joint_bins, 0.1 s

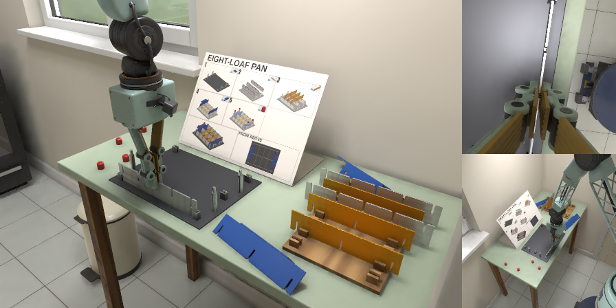R joints 16 36 129 -1 15 76, 594 -159 57, 0 -1 -100, -100 0 0, 2. Torso joints 150. Base. Camera 105 -791 542, 69 55 -47, 62 -78 -1

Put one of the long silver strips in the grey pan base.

128 128 128 128 128 128 29 128 128 128 128
